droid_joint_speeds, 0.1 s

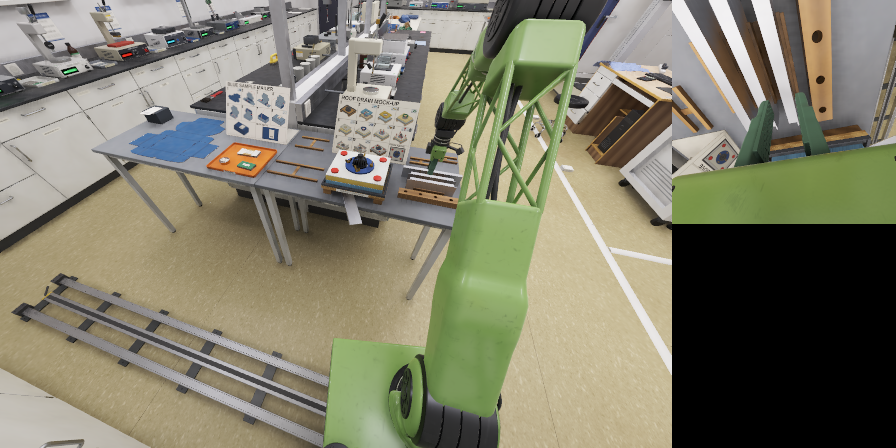R joints 9 41 96 0 43 93, 882 -137 110, 0 0 -100, -98 21 0, 29. Torso joints 586. Base. Head 5 49. Camera 18 202 704, 66 6 -75, 9 -100 0

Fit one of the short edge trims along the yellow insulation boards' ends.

[0.07, 0.08, 0.08, -0.01, -0.17, -0.07, 0.72, 0.000, 0.000, 0.000, 0.00, 0.00, 0.00]
